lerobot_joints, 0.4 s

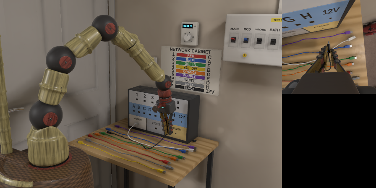R joints 26 19 28 89 5 33 -17, 610 -270 97, 19 -4 -98, -22 -98 0, 10. Torso joints 173. Camera -710 -880 678, 83 49 -25, 51 -86 1
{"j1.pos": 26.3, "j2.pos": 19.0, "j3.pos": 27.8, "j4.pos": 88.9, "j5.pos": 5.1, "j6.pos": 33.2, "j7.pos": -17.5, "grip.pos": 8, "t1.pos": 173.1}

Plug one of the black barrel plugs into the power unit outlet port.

{"j1.pos": 24.6, "j2.pos": 25.3, "j3.pos": 27.2, "j4.pos": 82.8, "j5.pos": 6.9, "j6.pos": 33.6, "j7.pos": -24.7, "grip.pos": 0, "t1.pos": 173.1}
